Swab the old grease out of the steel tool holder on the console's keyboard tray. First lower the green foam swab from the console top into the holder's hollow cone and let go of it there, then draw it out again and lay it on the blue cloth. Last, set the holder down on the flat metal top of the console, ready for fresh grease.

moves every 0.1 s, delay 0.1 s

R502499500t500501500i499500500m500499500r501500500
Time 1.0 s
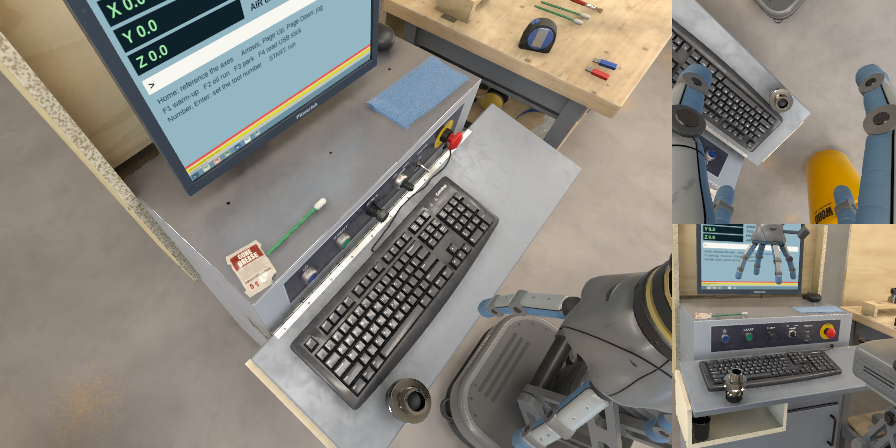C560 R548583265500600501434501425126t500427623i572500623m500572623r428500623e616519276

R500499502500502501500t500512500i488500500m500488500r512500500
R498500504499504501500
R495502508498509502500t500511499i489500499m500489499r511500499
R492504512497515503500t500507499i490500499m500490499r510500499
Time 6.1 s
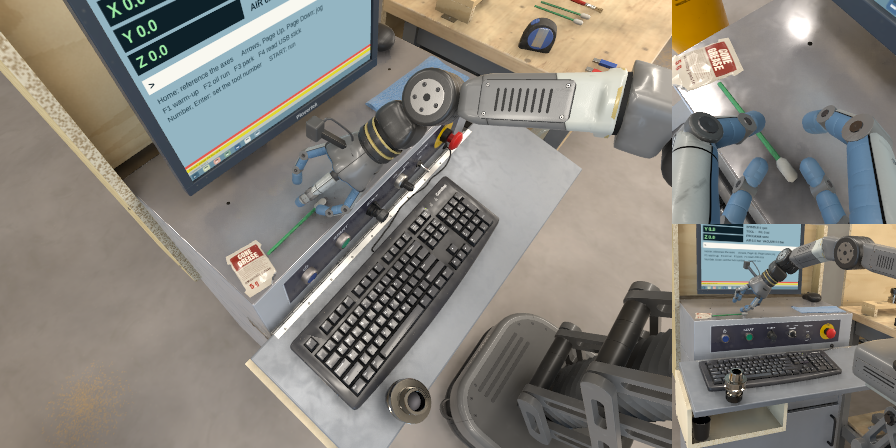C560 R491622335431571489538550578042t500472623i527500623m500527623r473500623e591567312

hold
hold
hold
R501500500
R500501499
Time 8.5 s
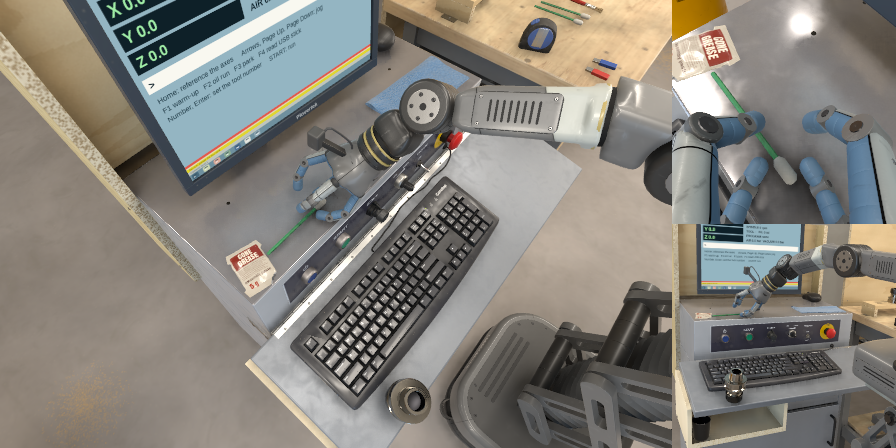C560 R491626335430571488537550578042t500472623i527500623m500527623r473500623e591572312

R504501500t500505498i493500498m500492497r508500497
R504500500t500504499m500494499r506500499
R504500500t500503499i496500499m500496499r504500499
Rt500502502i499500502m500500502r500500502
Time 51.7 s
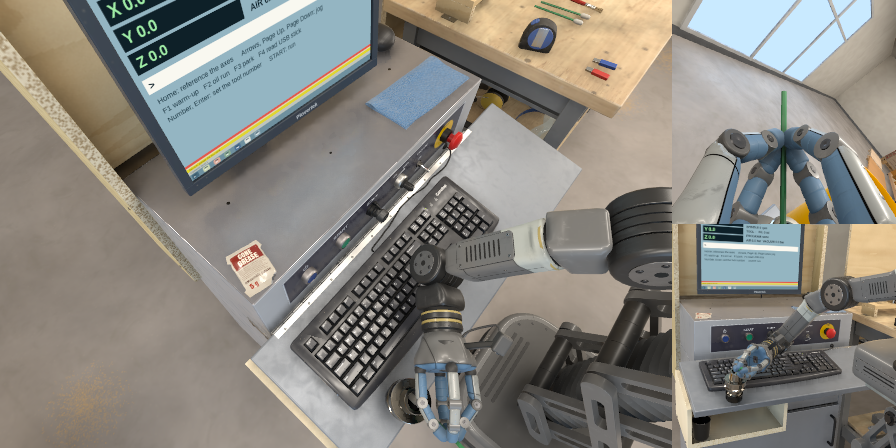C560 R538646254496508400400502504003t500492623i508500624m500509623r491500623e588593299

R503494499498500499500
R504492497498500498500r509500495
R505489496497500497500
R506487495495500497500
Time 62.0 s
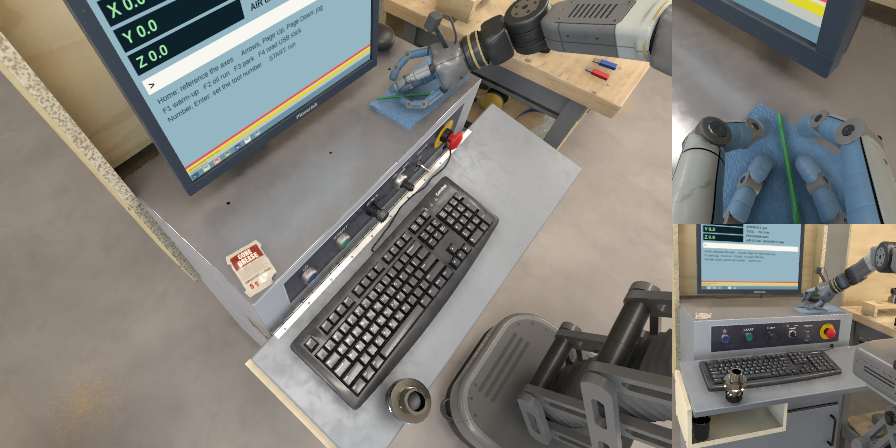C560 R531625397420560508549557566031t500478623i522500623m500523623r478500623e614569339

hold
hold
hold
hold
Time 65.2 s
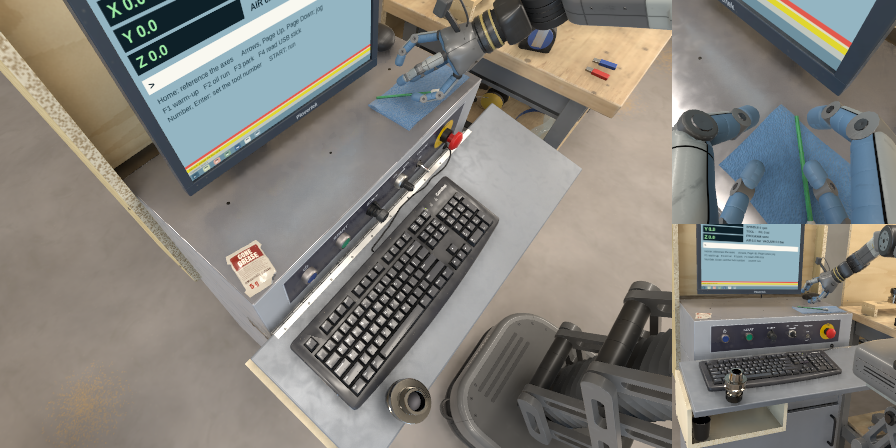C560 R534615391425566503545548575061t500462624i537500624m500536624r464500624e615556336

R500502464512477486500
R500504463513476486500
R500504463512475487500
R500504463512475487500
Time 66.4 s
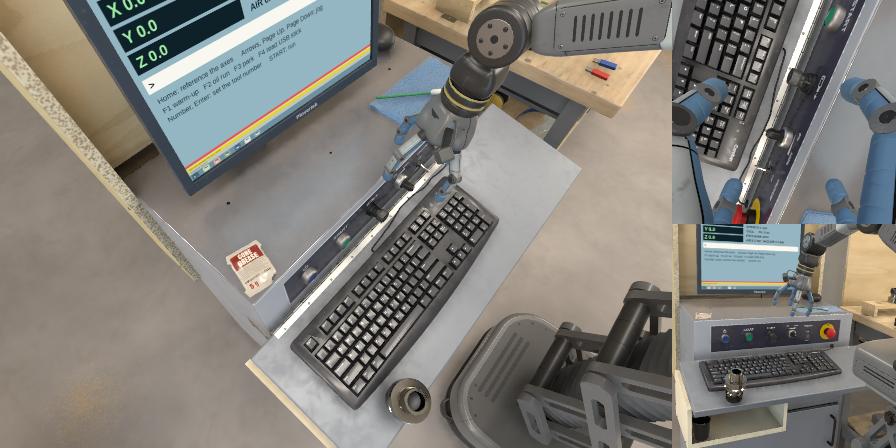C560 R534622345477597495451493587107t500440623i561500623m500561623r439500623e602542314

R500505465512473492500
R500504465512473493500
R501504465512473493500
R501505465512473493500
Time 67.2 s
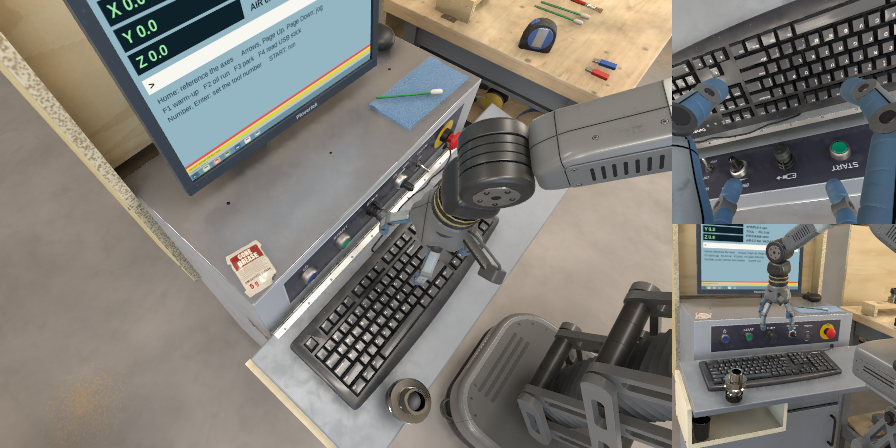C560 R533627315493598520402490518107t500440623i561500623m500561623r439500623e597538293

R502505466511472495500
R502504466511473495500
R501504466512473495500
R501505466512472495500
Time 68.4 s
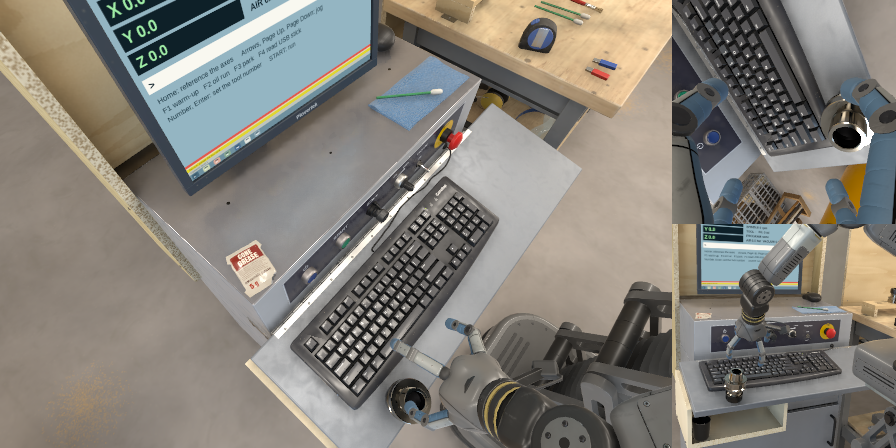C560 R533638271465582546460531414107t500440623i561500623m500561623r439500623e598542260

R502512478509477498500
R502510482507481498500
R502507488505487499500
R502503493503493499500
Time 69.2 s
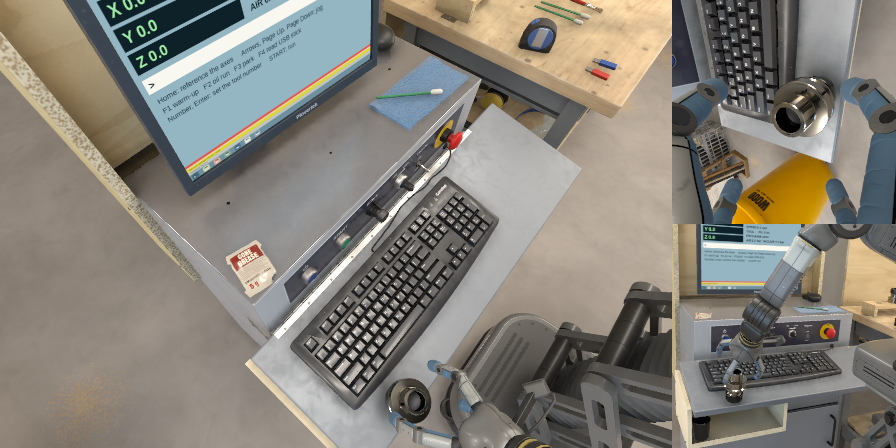C560 R533644260452577542494545411107t500440623i561500623m500561623r439500623e598546254

hold
hold
R501499501
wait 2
R500503502t500501500i499500500m500499500r501500500
R499508504
R496516506
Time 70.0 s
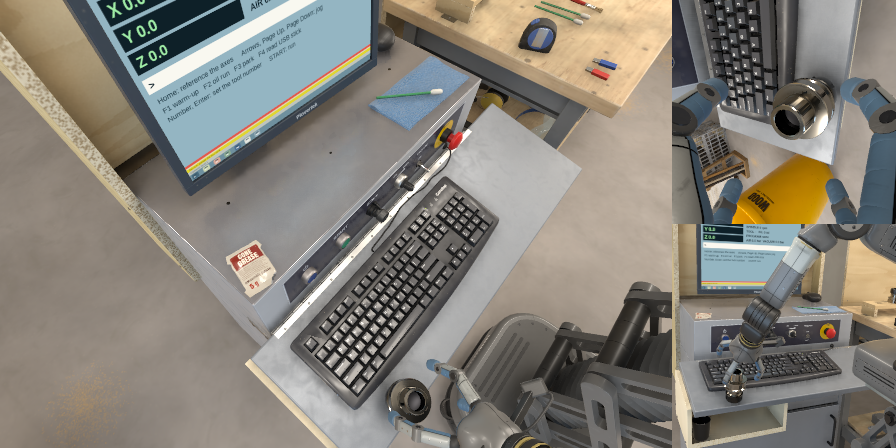C560 R533647261452577542494545411106t500440623i560500623m500560623r440500623e597547255

R494522507
R492525508
R492523508
R492520509t500505500i491500501m500491501r508500501
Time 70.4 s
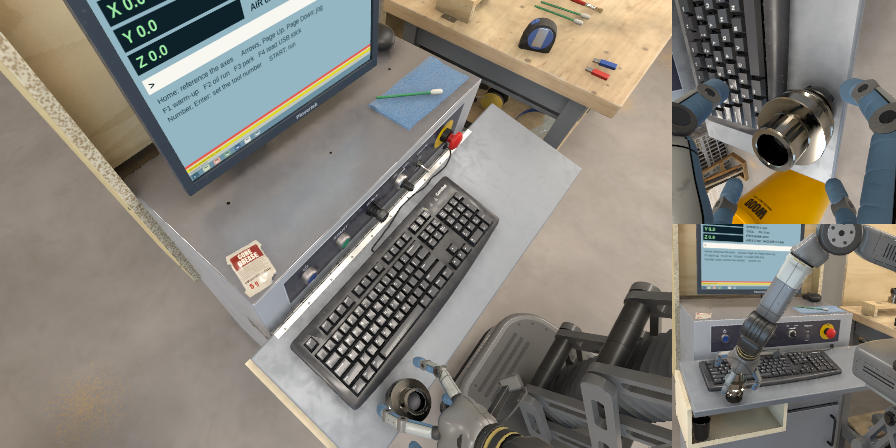C560 R529657264452577542494545411106t500441623i560500623m500560623r440500623e593556256

R493515508t500504500i495500500m500495500r504500500
R495510506r504500500
R497505504t500503500i495500500m500494500r505500500
R499501502t500514500i479500499m500479499r521500499
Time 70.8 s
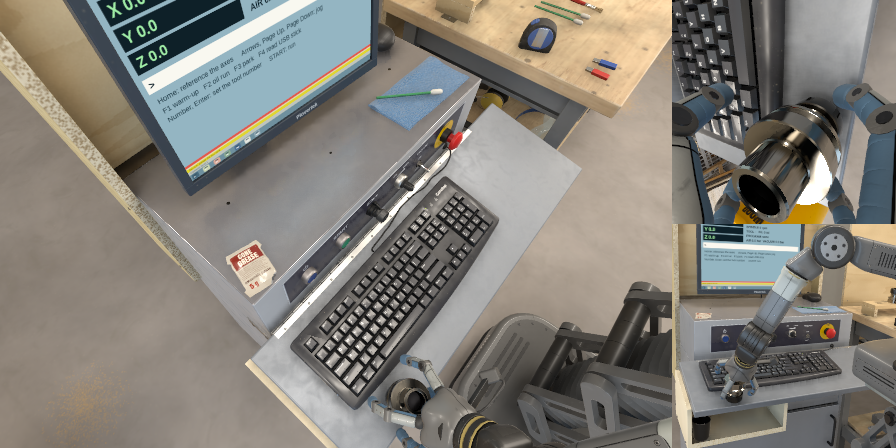C560 R526662267452577542494545411096t500445623i554500623m500554623r446500624e591562257

Rt500501500i495500500m500495500r505500500
R501499500i505500500m500506500r495500500
Rt500498500i495500500m500495500r504500500
Rt500502499i496500499m500495499r504500499
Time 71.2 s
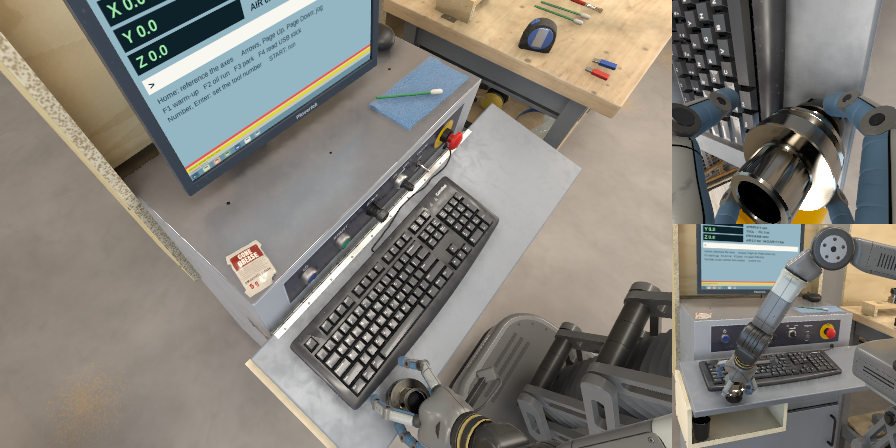C560 R526663267452577542494545411088t500447624i549500624m500549624r451500624e591562257

Rt500505499i496500499m500496499r503500499
Rt500505500i495500500m500495500r505500500
Rt500505500i495500500m500495500r505500500
Rt500505500m500495500r505500500
Rt500505500i495500500m500495500r505500500
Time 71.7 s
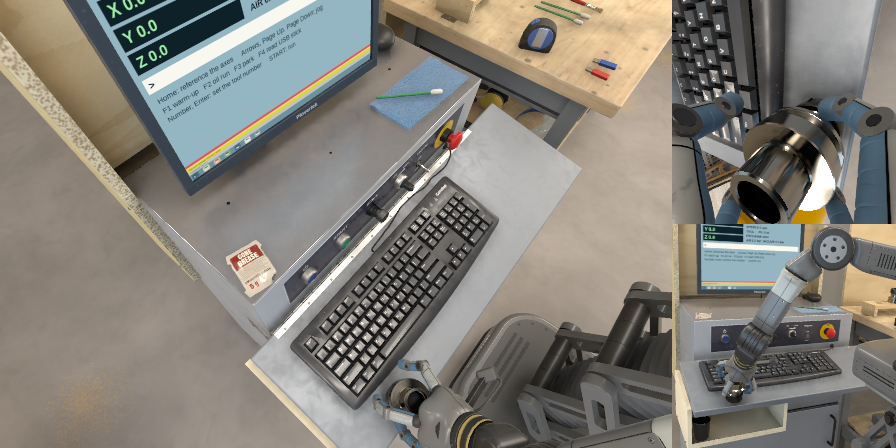C560 R526663267452577542494545411074t500453623i541500623m500540623r458500623e591562257

Rt500505500i495500500m500495500r505500500
Rt500505500i495500500m500495500r505500500
Rt500505500i499500500m500495500r505500500
Rt500505500i501500500m500500499r505500500
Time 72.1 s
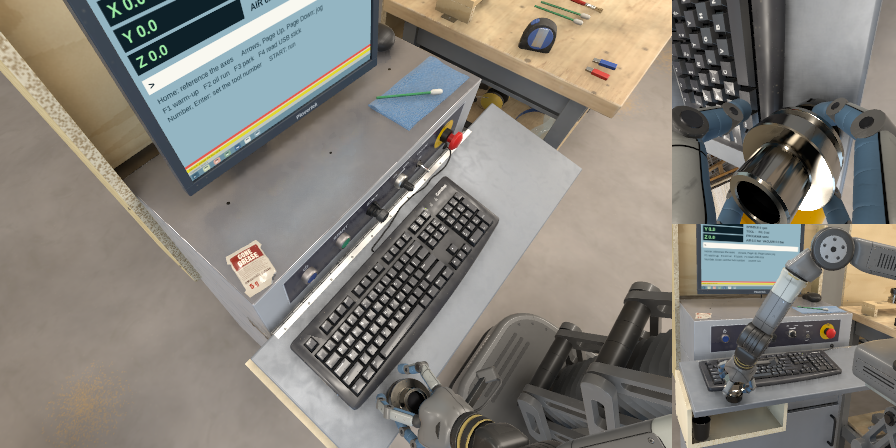C560 R526663267452577542494545411060t500461623i536500623m500535623r465500623e591562257

Rt500505500m500501500r506500500
Rt500505500r506500500
Rt500505500r506500500
Rt500505500r506500500
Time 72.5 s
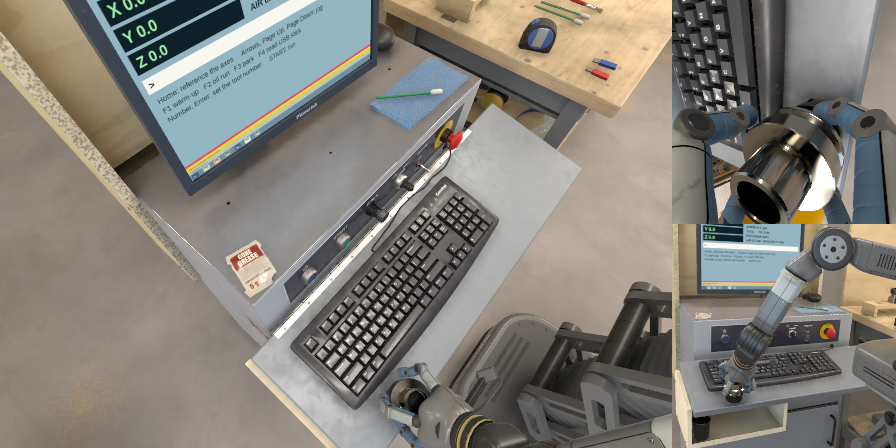C560 R526663267452577542494545411056t500466623i537500623m500536623r470500623e591562257

Rt500505500r501500500
Rt500505500
Rt500501500i499500500m500499500r503500499
Rt500512495i480500494m500480494r522500491
Rt500524488i463500483m500463483r538500478
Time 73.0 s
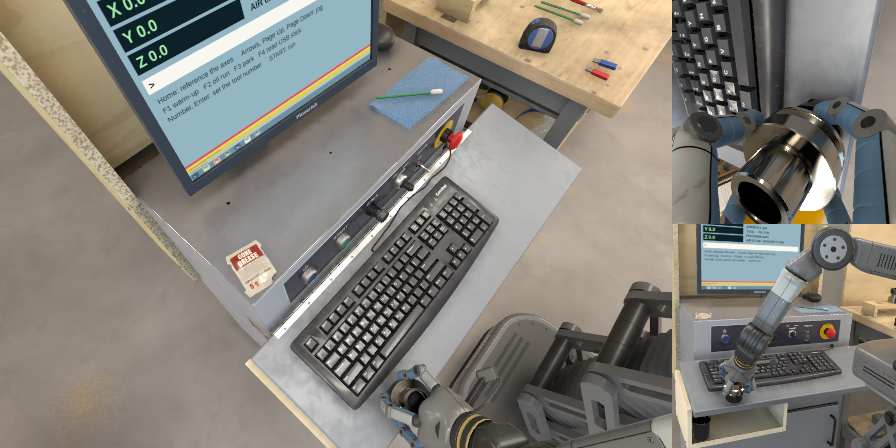C560 R526663267452577542494545411052t500471623i537500623m500536623r471500624e591562257

Rt500532480i454500472m500455471r546500465
Rt500529483m500460475r541500469
hold
Rt500527484i456500474r539500470
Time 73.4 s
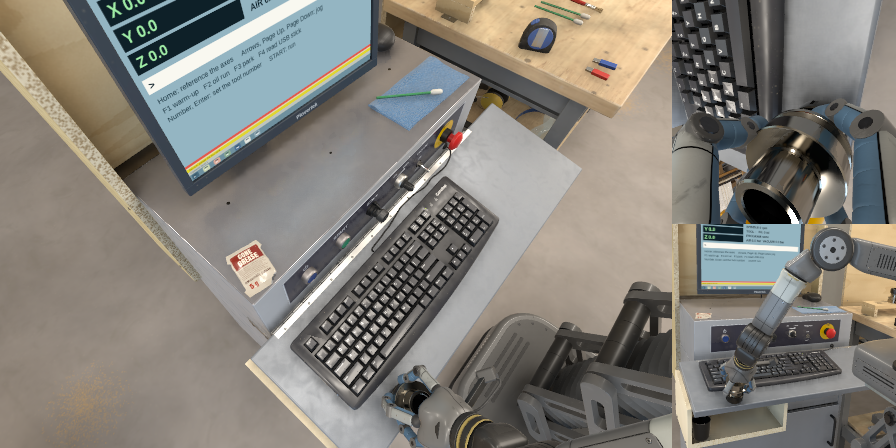C560 R526663267452577542494545411040t500476621i534500622m500530621r478500622e591562257

Rr539500471
hold
hold
R502496499
R502495499
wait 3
R502493500m501460475
R503490500i456499474m501460475
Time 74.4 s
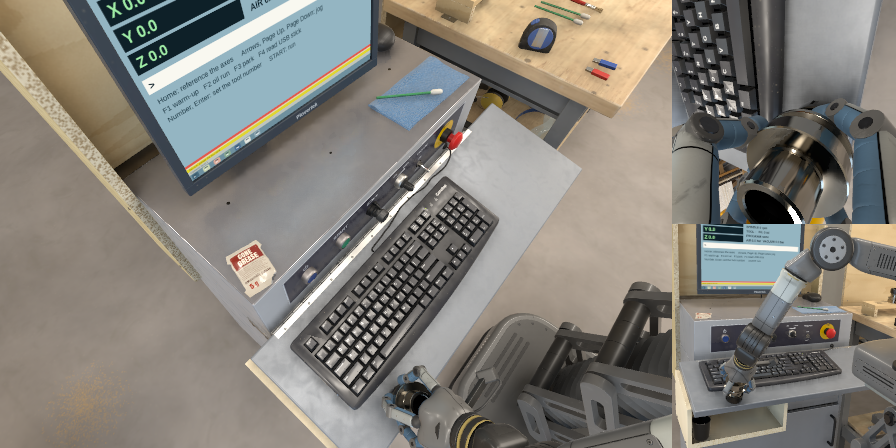C560 R526663267452577542494545411041t500476621i534500622m500530621r478500622e591562257

R504484500i456499474m502460475r538499471
R504478501501501499500i456499474m502460475r538499471
R502469506501502498500i456499474m502460475r538499471
R502460511501503497500i456499474m502460475r538499471
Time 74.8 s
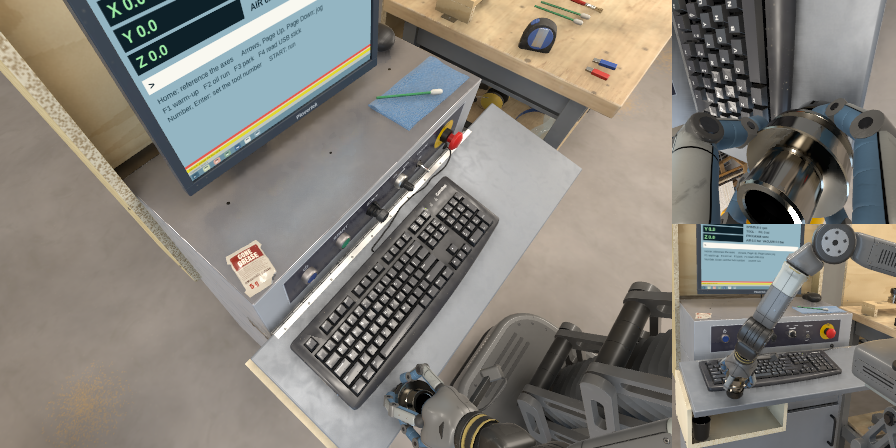C560 R527658267452577543494546411041t500476621i534500622m500530621r478500622e592558257

R501454517502504496500i456499474m502460475r538499471
R500451522502505495500i456499474m502460475r538499471
R498450525502505494500i456499474m502460475r538499471
R497449528501505493500i456499474m502460475r538499471
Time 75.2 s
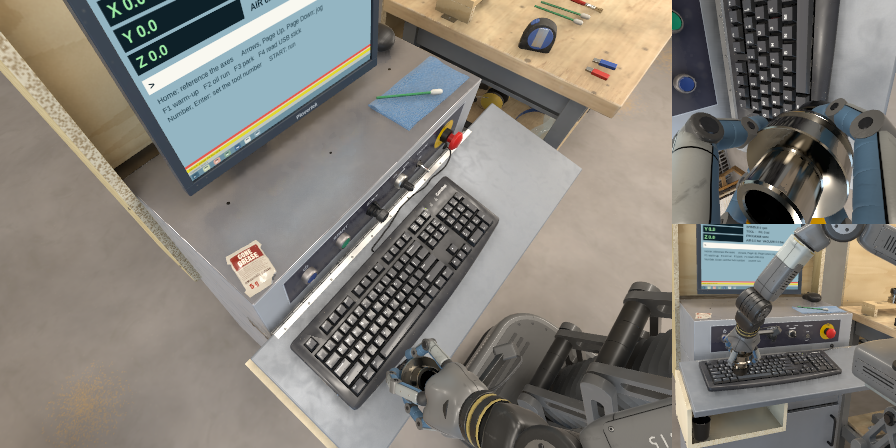C560 R526641274459578547491548413041t500476621i534500622m500530621r478500622e595546262

R497453532500505493500i456499474m503460475r538499471
R497458535498504493500i456499474m503460475r538499471
R496466539497502493500i456499474m503460475r538499471
R496473544496501494500i456499474m503460475r538499471
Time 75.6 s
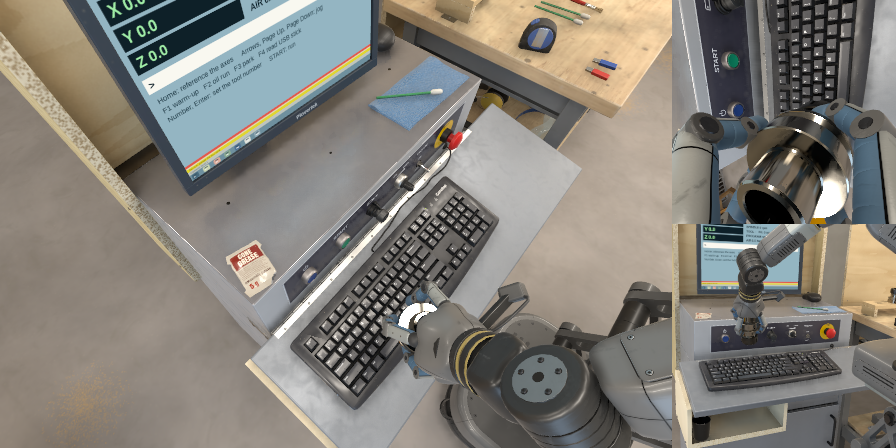C560 R524621289472582549491549413041t500476621i534500622m500530621r478500622e598536273

R496481549496500495500i456499474m503460475r538499471
R496486553495499495500i456499474m503460475r538499471
R496489555494498496500i456499474m503460475r538499472
R496489555494497498500i456499474m503460475r538499472
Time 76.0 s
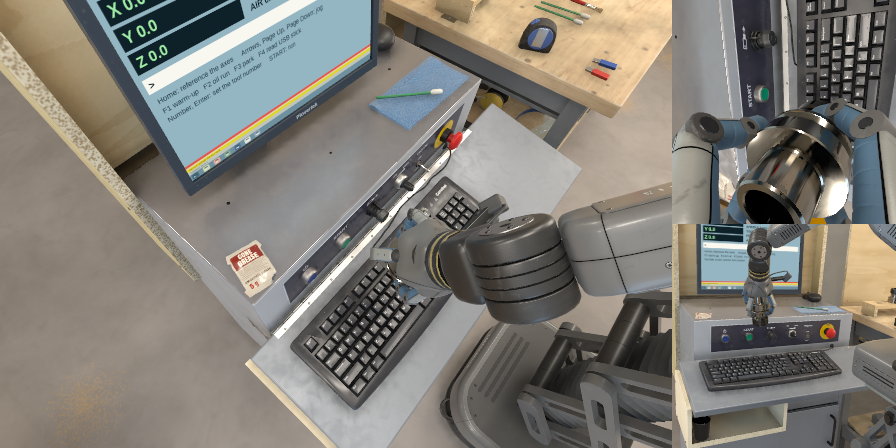C560 R522615311479588543495543410041t500476621i534500622m500530621r478500622e597537286

R496489555494495499500i456499474m503460475r538499472
R497489554494494500500i456499474m503460475r538499472
R497492554494493502500i456499474m503460475r538499472
R497494554495492503500i456499474m504460475r538499472
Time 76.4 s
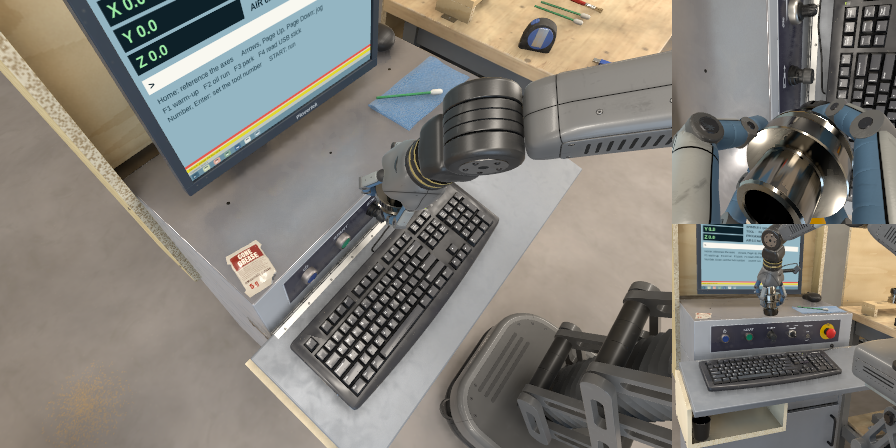C560 R519612335477591533502535406041t500476621i534500622m500530621r478500622e596542300

R497496553496491504500i456499474m504460475r538499472
R498499550497490505500i456499474m504460475r538499472
R499501543498491506500i456499474m504460475r538499472
R499501534499493505500i456499473m504460475r538499472
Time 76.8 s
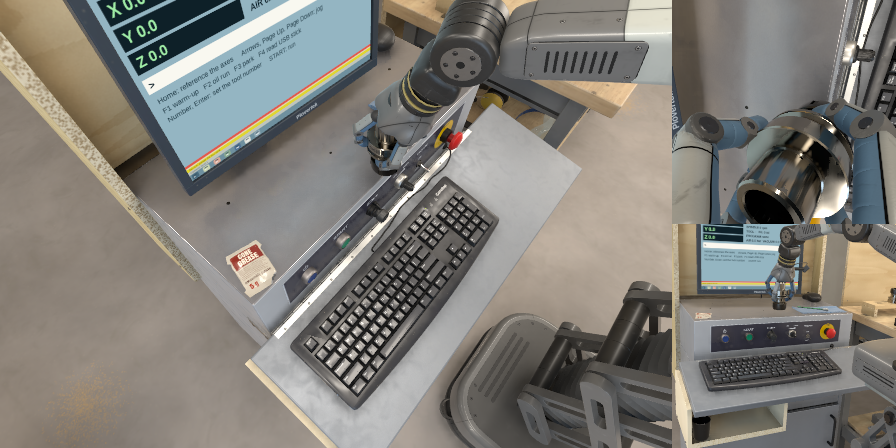C560 R517613355469592525511529405041t500476621i534500622m500530621r478500622e596550310

R500499522500495503500i456499473m504460475r537499472
R501498513500496502500i456499474m504460475r537499473
R502497505i456499474m504460475r537499473
R503496501500500501500i456499474m504460475r537499473
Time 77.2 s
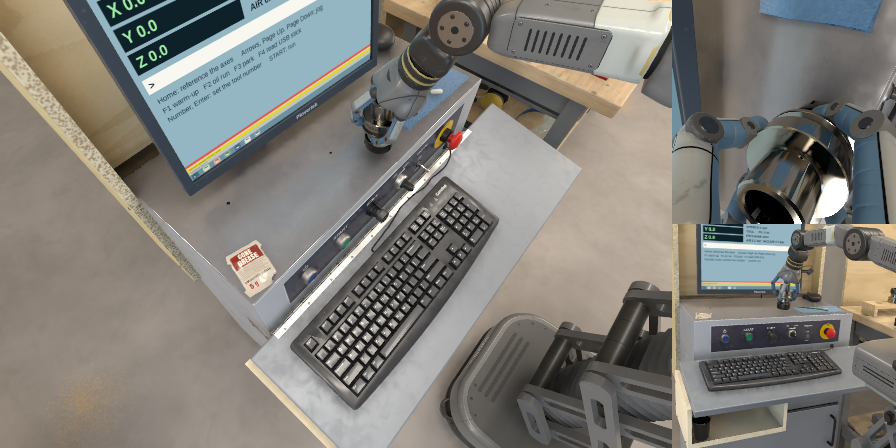C560 R516615366462590521517529406041t500476621i534500622m500530621r478500622e596562318

Ri456499473m504460475r537499473
Ri456499473m504460475r537499473
Ri456499473m504460475r537499473
Rt501527484i456499473m504460475r537499473
R503496499t501527484i456499473m504460475r537499473
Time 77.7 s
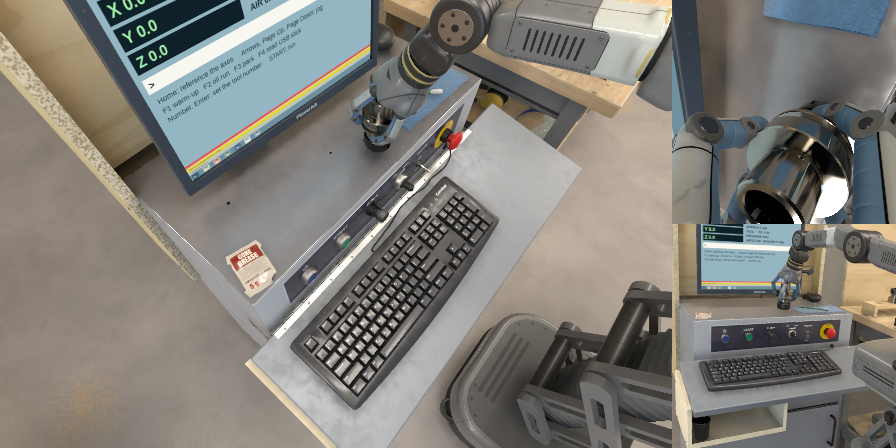C560 R515615367461590521517529406041t500476621i534500622m500530621r478500622e596562318

R502497499t501527484i456498473m505460475r537498473
R502498500500500501500t501527484i456498473m505461475r537498473
R502499500t501527484i456498473m505461475r537498474
R502498500501500501500t501527484i456498473m505461475r537498474
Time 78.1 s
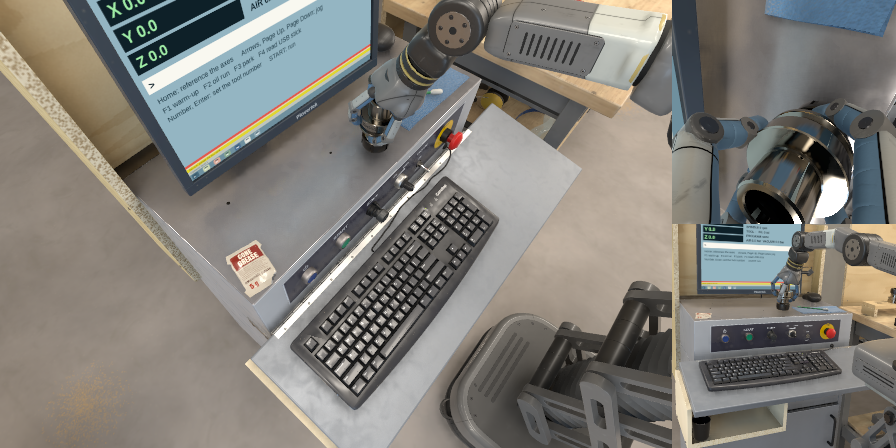C560 R514616367460589521517529406041t500476621i534500622m500530621r478500622e596565318

R501499500t501527484i456498473m505461475r537498474
R501498499t501527484i456498473m505461475r536498474
R503500499t501527484i456498473m505461475r536498474
R504500499t501527484i456498473m505461475r536498474
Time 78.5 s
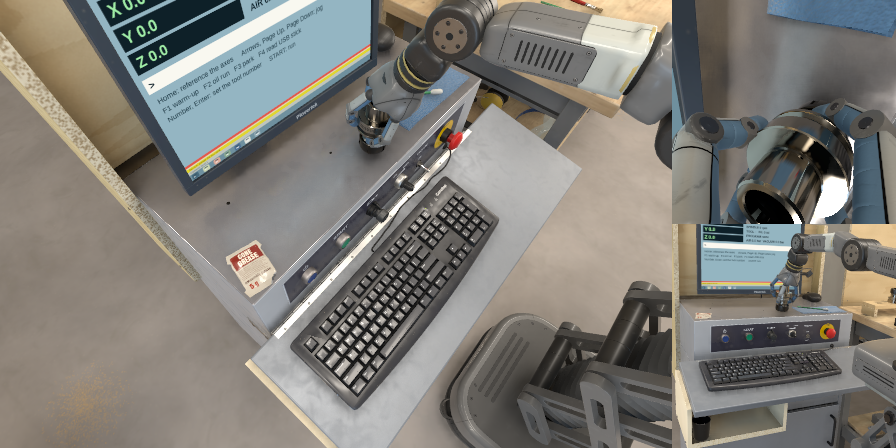C560 R514618368460589522517530406041t500476621i534500622m500530621r478500622e595568319

R505501499t501527484i456498473m505461475r536498474
R504501498t501527484i456498473m505461475r536498474
R504500498t501527484i456498473m505461475r536498474
R504500499t501527484i456498473m505461476r536498475
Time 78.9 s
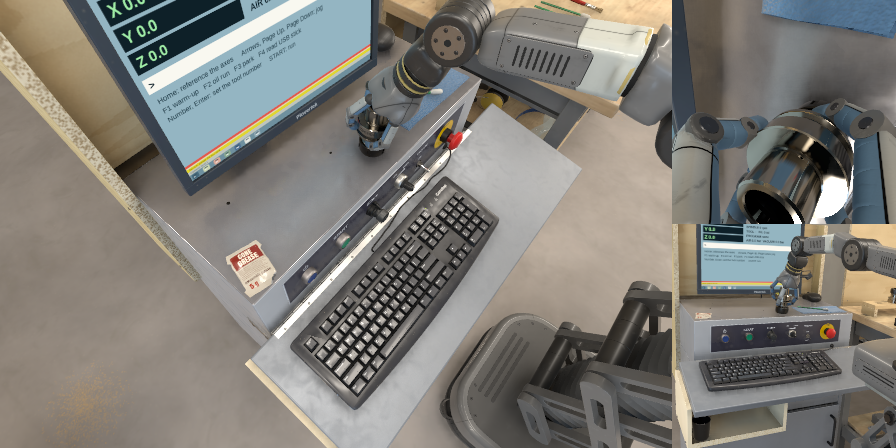C560 R514620368460589522516530406041t500476621i534500622m500530621r478500622e595567318

R504502499t501527484i456498473m505461476r536498475
R503496499t501527484i456498473m505461476r536498475
Rt501527484i456498473m505461476r536498475
Rt501527484i456498473m506461476r536498475
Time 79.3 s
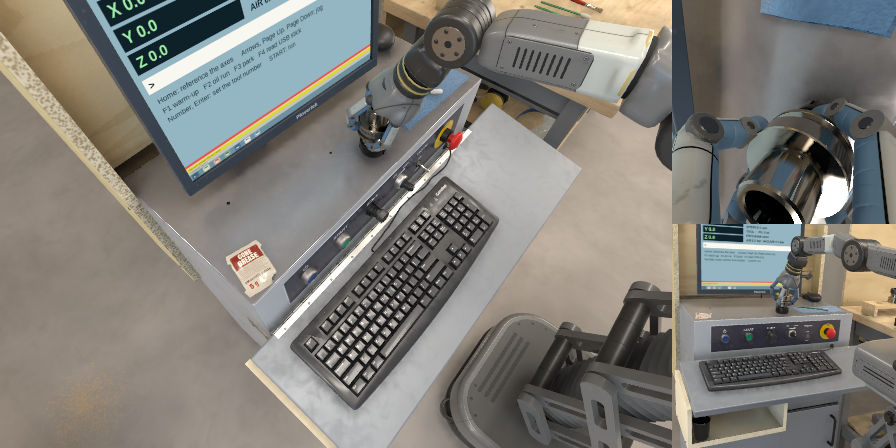C560 R514620367460589522517530406041t500476621i534500622m500530621r478500622e595568319

Rt501527484i456498473m506461476r536498475
Rt501527484i456498473m506461476r536498475
Rt501527484i456498473m506461476r536498475
R503498499500500501500t501523488i462498481m503466482r530498482
Rt500509497i484499496m502486496r513499495
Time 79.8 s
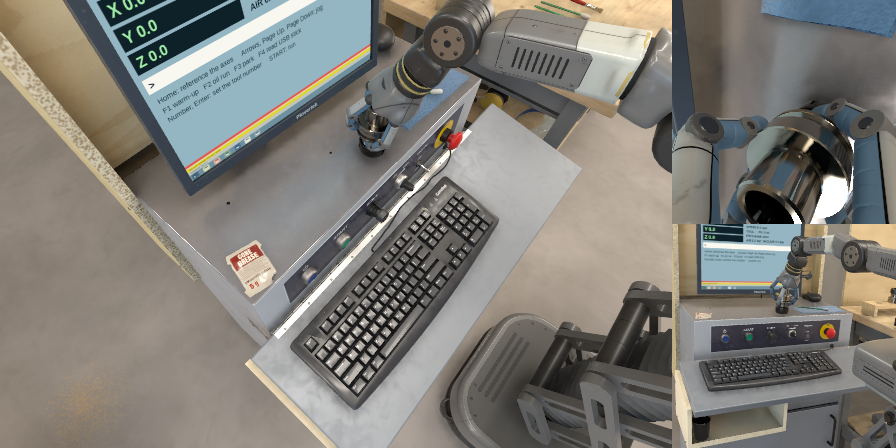C560 R514620367460589522516531406041t500476621i534500622m500530621r478500622e595567318

Rt500499500i500500501m500500501r499500500
Rt500497500i503500500m500503500r498500500
Rt500496500i504500500m500504500r496500500
Rt500483501i515500500m500515500r478500500
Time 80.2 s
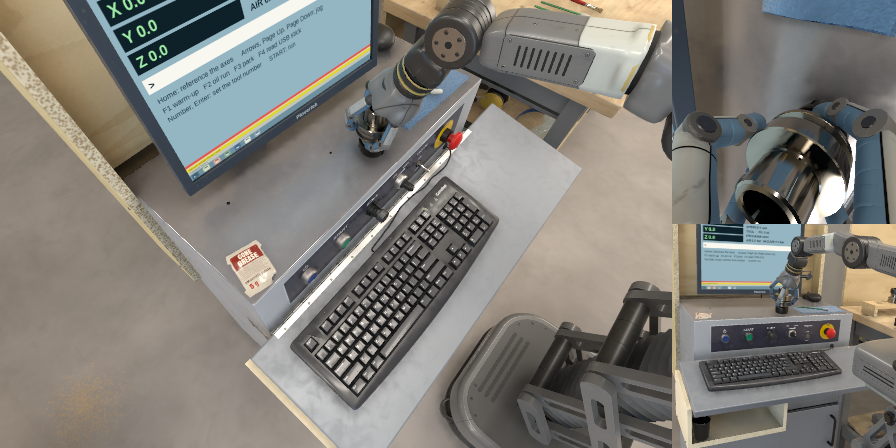C560 R514620367459589522516531406048t500472622i537500622m500534622r474500622e595566318

Rt500469501i530500500m500531500r462500499
Rt500473501i523500501m500534498r467500500
R503500500i511500500m500518499r481500499
Rm500502500r495500500
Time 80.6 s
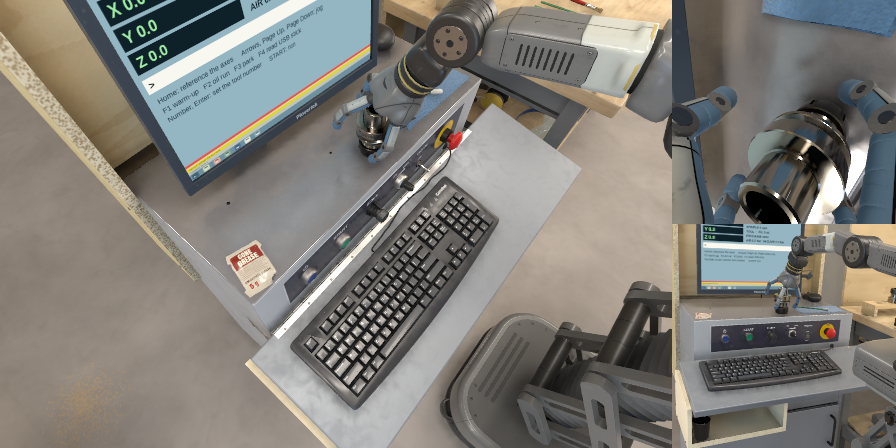C560 R514619367459589522516531406104t500445623i561500623m500562623r443500623e595566318

Ri498500500m500494501
hold
hold
hold
hold
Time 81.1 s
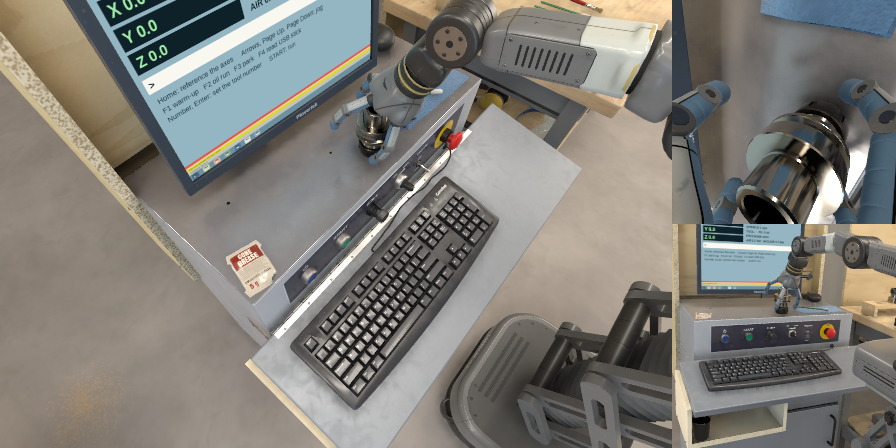C560 R514620367459589522516530406104t500442623i559500623m500559623r441500623e595566319

hold
hold
R502500499
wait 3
R504496499t500494500i504500500m500505500r495500500
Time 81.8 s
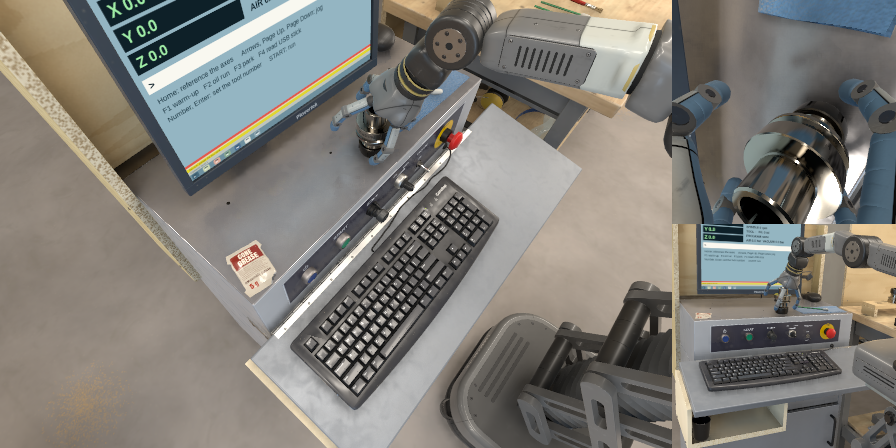C560 R514620367459589522516530406104t500442623i559500623m500559623r441500623e595566318

R506493498
R509487497i504500500
R512482495
R516475493
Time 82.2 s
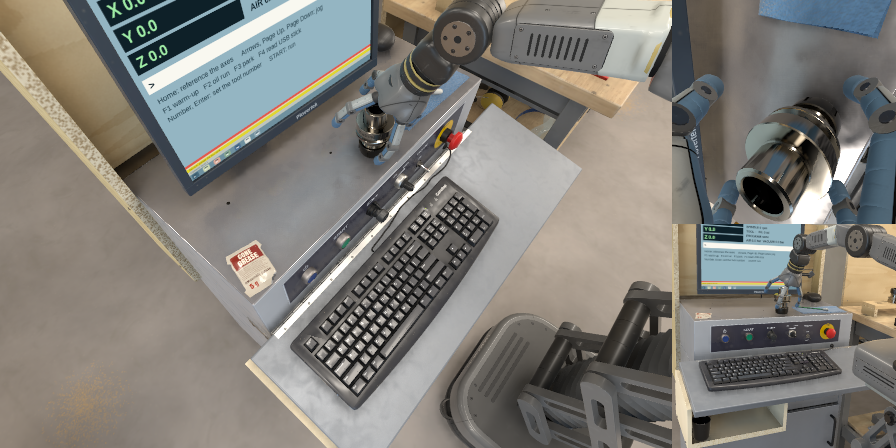C560 R516617366459589522516530406114t500436623i563500623m500563623r437500624e597559318

R519469491
R523466488
R526466486
R528469486
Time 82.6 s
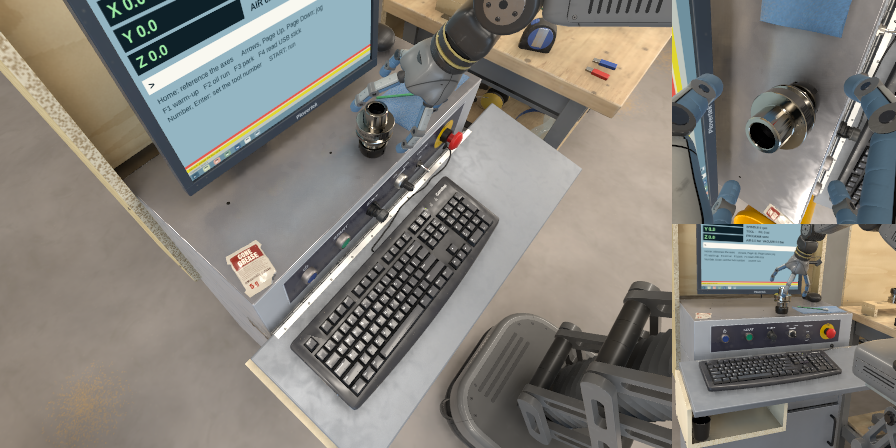C560 R526602361459588522516531406114t500436623i564500623m500564623r436500623e606536312

R526475487
R519482490
R512489494
R507495498
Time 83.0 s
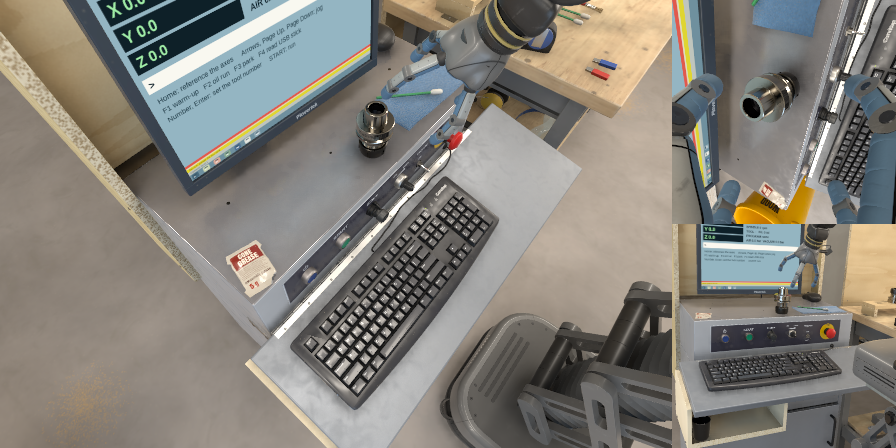C560 R533594357459589522516531406114t500436623i564500623m500564623r436500623e612527309

hold
hold
hold
hold
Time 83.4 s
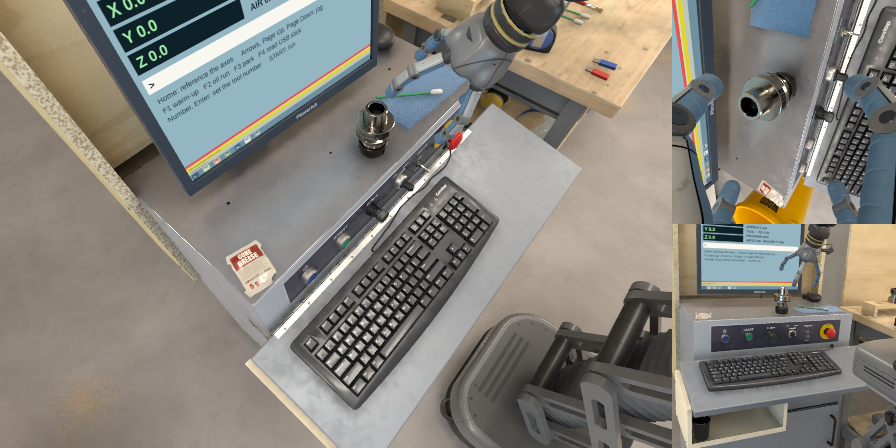C560 R534594357459589522516530406114t500436623i564500623m500564623r436500623e613526308

hold
hold
hold
hold
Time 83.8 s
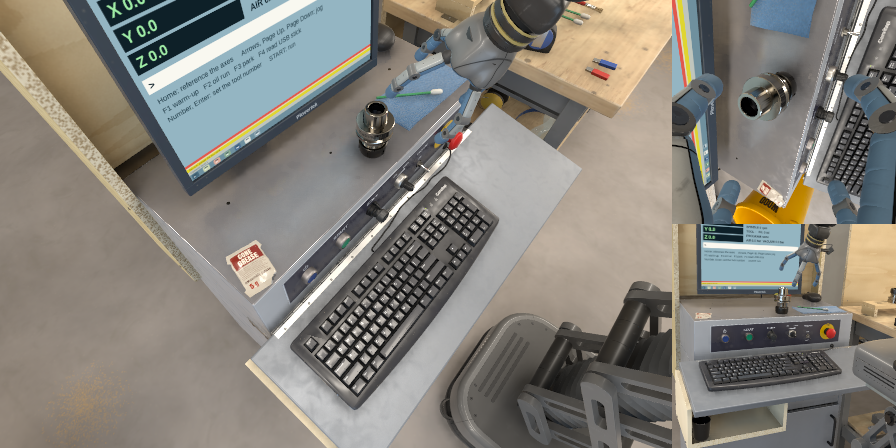C560 R534594357459589522516530406114t500436623i564500623m500564623r436500623e613526308

hold
hold
hold
hold
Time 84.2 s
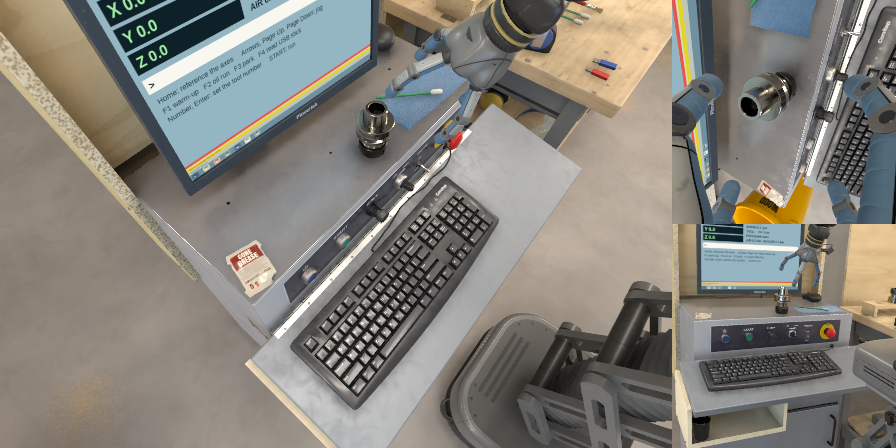C560 R534594357459589522516530406114t500436623i564500623m500564623r436500623e613526308

done
